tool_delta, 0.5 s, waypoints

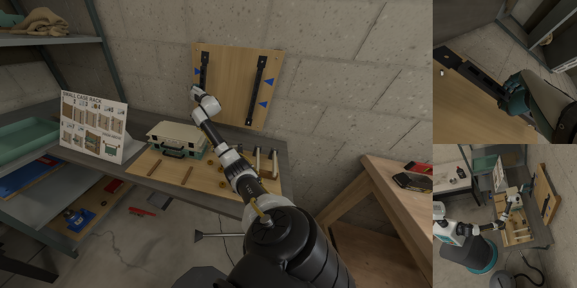R -62 278 803, 24 1 97, -97 1 24, 22, tips 16 32 124, 21 70 125, 4 69 125, -12 69 122, -27 66 109. Base. Head -51 36. Camera 557, 4 62 78, 100 -6 0

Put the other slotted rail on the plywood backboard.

R500499510500500500485t499523491i499486497m500493498r499499499l500500500 B500500500 E500500
